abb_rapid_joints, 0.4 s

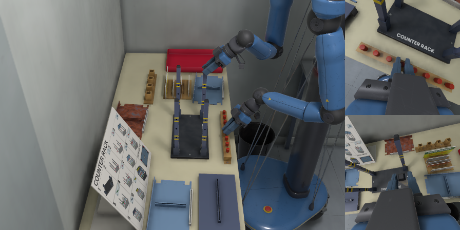R joints -43 -8 136 -33 -95 38, 427 -60 294, 70 -9 -71, -14 -99 0, 29. L joints -47 -26 109 -36 -62 66, 348 96 61, 64 7 -77, 12 -99 0, 13. Torso joints 745. Base. Camera 717 1418 1246, -7 -77 -63, -100 10 0
T_ROB_R: MoveAbsJ [-42.7,-7.9,136.0,-33.2,-94.6,37.7], vmax, fine, tool0;
T_ROB_R: g_MoveTo 28.6;
T_ROB_L: MoveAbsJ [-47.4,-26.0,109.1,-36.1,-62.1,65.7], vmax, fine, tool0;
T_ROB_L: g_MoveTo 12.7;
Set_torso [745.2];
Set_base [0.0,0.0,0.0];

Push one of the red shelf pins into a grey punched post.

T_ROB_R: MoveAbsJ [-46.9,-7.6,140.7,-35.2,-100.8,37.3], vmax, fine, tool0;
T_ROB_R: g_MoveTo 24.6;
T_ROB_L: MoveAbsJ [-45.6,-26.8,115.5,-33.1,-65.7,61.0], vmax, fine, tool0;
T_ROB_L: g_MoveTo 0.0;
